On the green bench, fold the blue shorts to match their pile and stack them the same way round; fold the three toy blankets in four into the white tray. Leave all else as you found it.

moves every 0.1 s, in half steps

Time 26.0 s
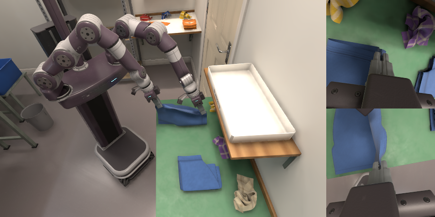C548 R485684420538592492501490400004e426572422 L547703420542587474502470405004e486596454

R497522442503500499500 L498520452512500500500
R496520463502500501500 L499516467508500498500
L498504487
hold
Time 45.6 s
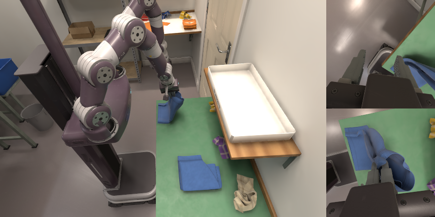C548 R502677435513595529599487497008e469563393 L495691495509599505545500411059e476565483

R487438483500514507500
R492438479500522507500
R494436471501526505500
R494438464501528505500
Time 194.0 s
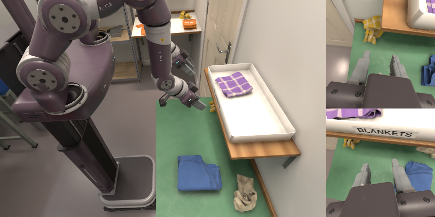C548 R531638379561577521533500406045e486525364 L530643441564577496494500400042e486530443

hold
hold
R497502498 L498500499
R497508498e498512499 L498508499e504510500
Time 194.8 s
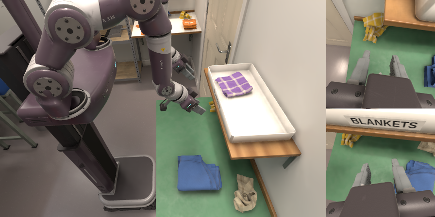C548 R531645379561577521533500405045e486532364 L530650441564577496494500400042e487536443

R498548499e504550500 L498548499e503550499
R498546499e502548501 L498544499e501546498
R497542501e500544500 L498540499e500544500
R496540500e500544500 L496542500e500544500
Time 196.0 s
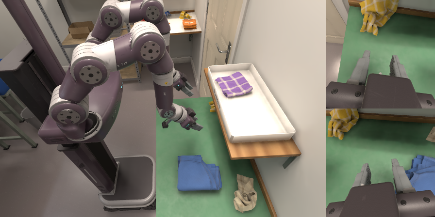C548 R531675379561577521533500405045e486560364 L530680441564577496494500400042e487565443

R498542499e501544498 L498542499e501544498
R498542499e500544500 L498542499e501544498
R497544498e500546500 L498542499e501544498
R498542499e500544500 L498542499e500544500
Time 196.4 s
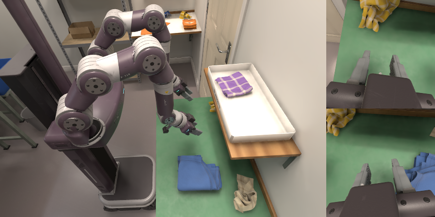C548 R531684379561577521533500405045e486570364 L530689441564577496494500400042e487574443

R498538499e500542500 L498540499e498542499
R497534501e498536499 L498534499e497536498
R498524499e496526500 L497522501e496526500
R498512499e497516498 L497512501e498514499
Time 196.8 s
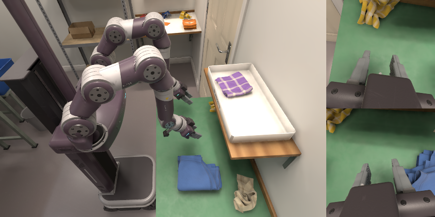C548 R531690379561577521533500405045e486577364 L530695441564576496494500400042e486582443

hold
L498500499
hold
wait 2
B500504500
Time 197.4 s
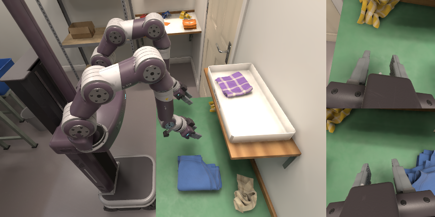C548 R531691379561577521533500405045e485578364 L530696441564577496494500400042e486582443

B500515500
B499531500
B498545501
B498554501
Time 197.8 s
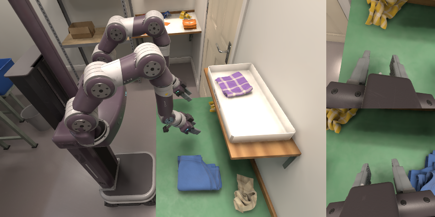C548 R531691386561577522533501405045e485578375 L530696448564577497494501400042e486582455

B498558501
B498555500
B499546500
B499532501
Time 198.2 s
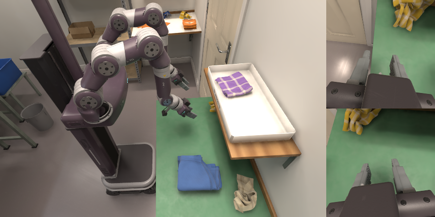C548 R529691414561577521533500406045e484578397 L528696476564576496494499400042e485582477

B499515501
hold
hold
hold
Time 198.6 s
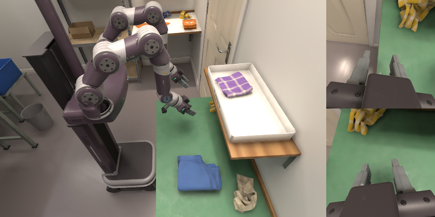C548 R529691416561577521533500406045e484578401 L528696479564577497495500400042e484582480

hold
hold
hold
hold
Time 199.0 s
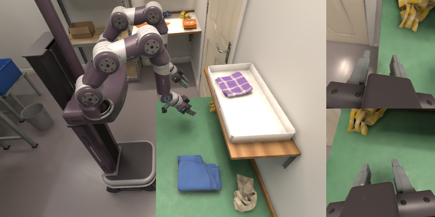C548 R529691417561577521533500406045e484578401 L528696479564577496495500400042e484582481

hold
R512510503 L525512485500508500497
R527522509500498500500 L555528474502516501495
R535528511 L570534467501520503500
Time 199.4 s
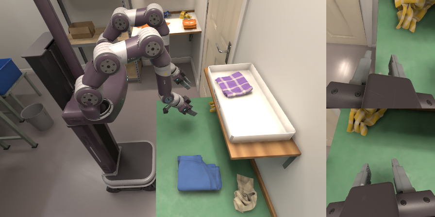C548 R532693418561577522533500406045e485580402 L533699477564577493489500401037e487586480

R533528510 L569534466501520503500
R533526510 L567532465502522501500
R531526511501498498500 L564532466500522500495
R532526509 L566532467500522500500
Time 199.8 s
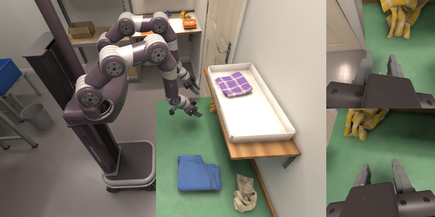C548 R539699420560577522534500406045e489587403 L548707470561578484475500403032e492595479

R533526510500498500497 L568532468502520501500
R535526511 L569532466502520501500
R531524511 L563530468499520502500
R518514506 L537518480500512500500
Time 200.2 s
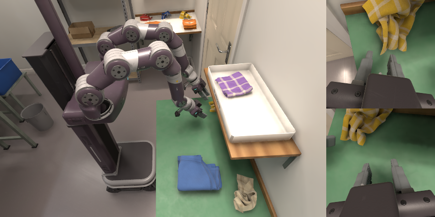C548 R547705422560577523535500406042e492594403 L562714463556579476461500408032e497606477

L513504494501504498497
L499496497
hold
hold
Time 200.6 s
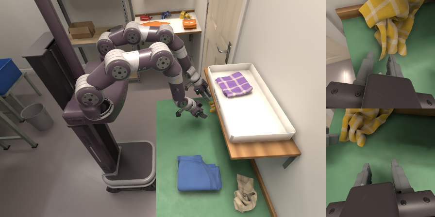C548 R547706423560577523535500406042e492595403 L563715462556579475459500409029e497608477

hold
hold
hold
L507514497
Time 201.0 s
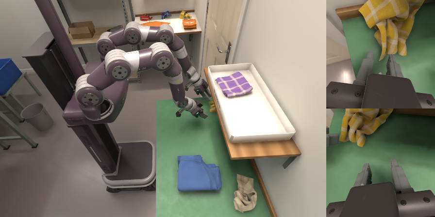C548 R548706423560577523535500406042e492595403 L564715462557579475459500409029e497608477

L516530493
L517536491
L517526491
L513518494500500500500
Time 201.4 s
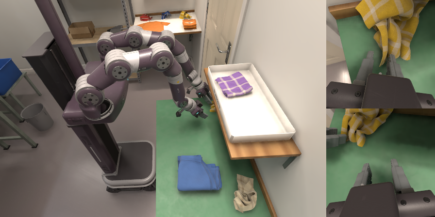C548 R548706423560577523535500406042e492595403 L567722461556579475459500409029e498616476

L508512495500500500491
L501504494
L497500493500500500490
L495498492
